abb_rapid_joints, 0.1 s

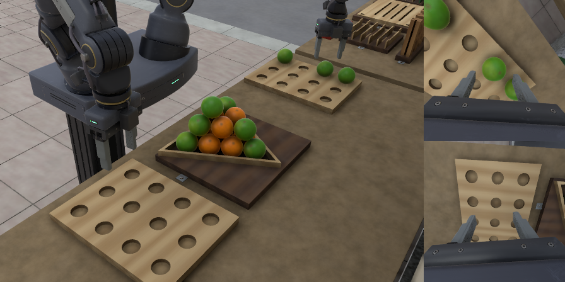R joints 11 17 -10 107 -21 51 -16, 400 -361 168, 0 0 -100, -15 99 0, 70. L joints 41 39 5 73 -22 57 -76, 458 541 96, 0 0 -100, 76 65 0, 70. Torso joints 542. Base. Camera 952 -806 701, -48 66 -58, 79 61 3
T_ROB_R: MoveAbsJ [10.7,17.3,-10.0,107.0,-20.7,50.7,-16.1], vmax, fine, tool0;
T_ROB_R: g_MoveTo 69.5;
T_ROB_L: MoveAbsJ [41.0,39.4,4.9,73.0,-22.4,57.2,-76.5], vmax, fine, tool0;
T_ROB_L: g_MoveTo 69.5;
Set_torso [542.2];
Set_base [0.0,0.0,0.0];

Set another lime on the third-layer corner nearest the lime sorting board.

T_ROB_L: MoveAbsJ [41.1,40.1,4.8,73.3,-22.5,56.3,-76.3], vmax, fine, tool0;
Set_base [-0.1,-0.1,0.0];
